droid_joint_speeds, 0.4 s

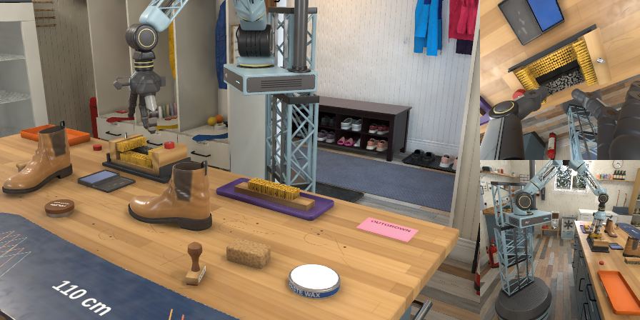R joints -65 40 -31 104 29 45 98, 549 434 151, -1 -1 -100, 18 -98 0, 44, tips 0 -35 175, 30 124 158, 0 32 178, -30 122 160. Torso joints 635. Base. Camera 648 2029 530, -23 -92 -31, -97 25 -1

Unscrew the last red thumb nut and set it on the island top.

[-0.44, 0.18, -0.40, -0.08, 0.36, 0.18, 1.54, 0.71, 0.000, 0.000, 0.000, 0.000, 0.000, 0.000, 0.000, 0.000, 0.000, 0.000, 0.008, -0.008, 0.000, 0.000, 0.000, 0.000]
